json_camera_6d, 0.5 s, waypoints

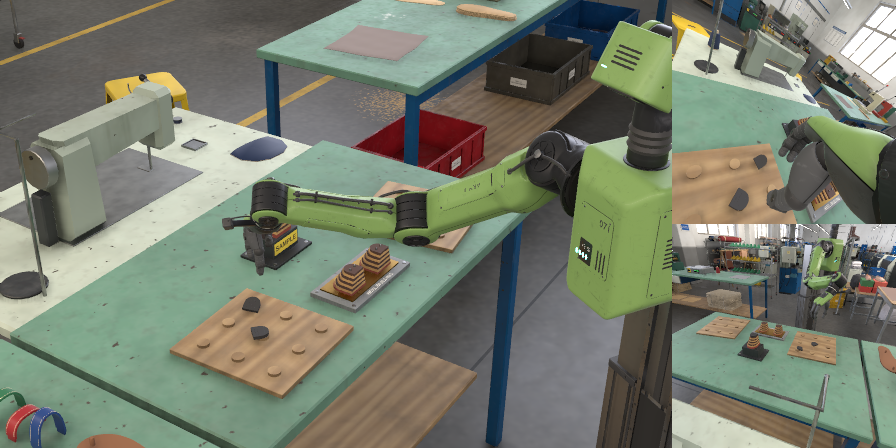R -161 73 2050, 1 85 53, -24 -51 83, 49, tips 15 14 125, 24 79 125, 6 79 126, -10 40 66. Base. Camera 1283, -1 -87 -49
{"arm": {"position": [-0.161, 0.073, 2.050], "rotation": [-0.971, 0.135, -0.199, -0.240, -0.511, 0.825], "gripper": 0.049, "thumb": [0.015, 0.014, 0.125], "index": [0.024, 0.079, 0.125], "middle": [0.006, 0.079, 0.126], "ring": [-0.010, 0.040, 0.066]}, "base": [0.000, 0.000, 0.000]}

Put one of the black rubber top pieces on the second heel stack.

{"arm": {"position": [-0.162, 0.198, 2.124], "rotation": [-0.971, 0.141, -0.195, -0.240, -0.503, 0.830], "gripper": 0.050, "thumb": [0.015, 0.014, 0.125], "index": [0.023, 0.079, 0.125], "middle": [0.006, 0.080, 0.125], "ring": [-0.010, 0.040, 0.065]}, "base": [0.000, 0.000, 0.000]}
